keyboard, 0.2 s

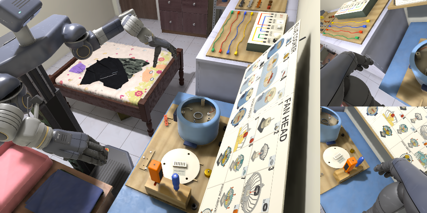R -284 553 362, -1 100 6, 100 1 7, 96, tips 15 -12 123, 21 106 124, 4 106 125, -13 107 122, -28 104 102. L -41 623 926, 4 100 -7, -88 0 -47, 96, tips 15 12 123, 21 -106 124, 4 -106 125, -13 -107 122, -28 -104 102. Base. Camera 1003, -7 71 70, 99 10 0

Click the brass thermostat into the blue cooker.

R> d17 r24 w36 q16 l5
